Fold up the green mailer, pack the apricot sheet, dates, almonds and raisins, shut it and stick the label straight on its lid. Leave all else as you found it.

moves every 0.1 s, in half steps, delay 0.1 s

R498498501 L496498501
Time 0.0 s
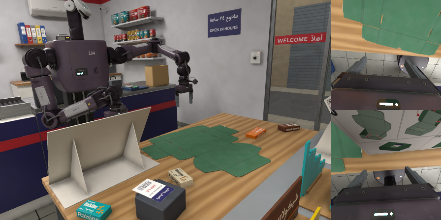C514 R433594503500600500425500433110e349571515 L522578588500600500426500433110e478483640

B500502500
B500506500
B500512500
R499500503 B500518500
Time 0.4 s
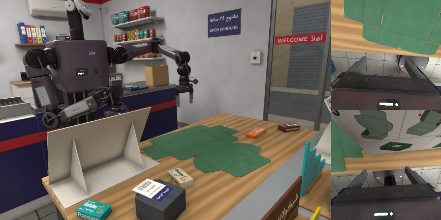C514 R435593504500600500425500433110e351571516 L524578589500600500426500433110e480483642

B500524500
B500530500
B500535500
B500539500
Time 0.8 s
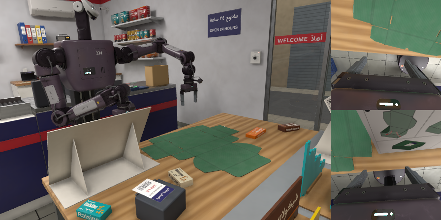C514 R444594513500600500426500433110e360571525 L534578598500600500426500433110e489483651

B500543500
B500547500
B500550500
B500553500
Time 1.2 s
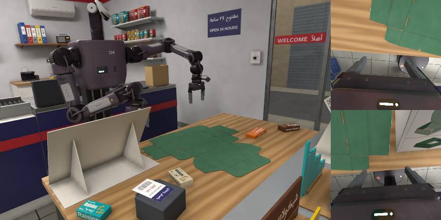C514 R457594525500600500425500433110e371571535 L547578609500600500426500433110e500483660

B499555500
B499557500
B500557499
B500558499
